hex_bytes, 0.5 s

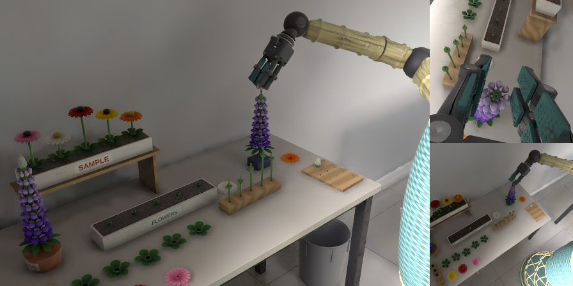R 145 526 1524, -55 71 -44, -62 0 79, 36. Camera 863, -1 45 89, 100 2 0

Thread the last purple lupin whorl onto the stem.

7D47F7836800800800AD7
